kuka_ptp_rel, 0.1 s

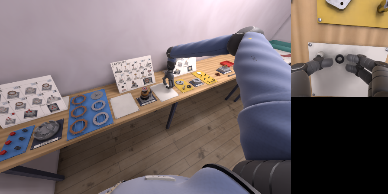R joints 102 36 -125 75 -66 17 -66, 902 -381 824, -2 0 -100, -96 -28 1, 33, tips 0 -28 157, 15 27 160, -15 27 160. Torso joints 661. Camera 135 -19 1479, 70 -12 -71, -17 -99 0

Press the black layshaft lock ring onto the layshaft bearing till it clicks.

PTP_REL {A1 -0.10, A2 -0.19, A3 -0.04, A4 -0.27, A5 -0.04, A6 0.02, A7 0.02}
GRIP(32.2)
SET_thumb({thumb_x 0.0, thumb_y 3.3, thumb_z 0.0})
SET_index({index_x 0.0, index_y -2.1, index_z 0.0})
SET_middle({middle_x 0.0, middle_y -2.1, middle_z 0.0})
